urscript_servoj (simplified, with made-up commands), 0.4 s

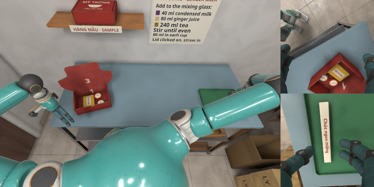R joints 64 133 -108 86 141 -50 -33, 117 -731 88, 1 -1 -100, 91 -41 1, 43, tips 0 -31 145, 12 30 147, -12 30 147. L joints 100 82 -63 124 106 -94 -81, 394 231 205, -1 0 -100, 84 54 -1, 126, tips 0 75 146, 12 -74 146, -12 -74 147. Torso joints 438. Base. Camera -65 12 833, 54 -26 -80, -41 -91 2
right: servoj([1.1087, 2.3286, -1.8815, 1.5048, 2.4660, -0.8698, -0.5744])
right: rq_move(168)
right: set_thumb([0.000, -0.031, 0.145])
right: set_index([0.012, 0.030, 0.147])
right: set_middle([-0.012, 0.030, 0.147])
left: servoj([1.7442, 1.4316, -1.0915, 2.1635, 1.8513, -1.6377, -1.4080])
left: rq_move(0)
left: set_thumb([0.000, 0.075, 0.146])
left: set_index([0.012, -0.074, 0.146])
left: set_middle([-0.012, -0.074, 0.147])
set_torso([0.438])
set_base([0.000, 0.000, 0.0000])

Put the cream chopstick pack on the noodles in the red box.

right: servoj([1.1532, 2.2065, -2.0343, 1.4889, 2.5291, -0.7225, -0.6187])
right: set_index([0.012, 0.029, 0.147])
right: set_middle([-0.012, 0.029, 0.147])
left: servoj([1.7437, 1.4329, -1.0912, 2.1640, 1.8514, -1.6372, -1.4087])
left: set_middle([-0.012, -0.074, 0.146])
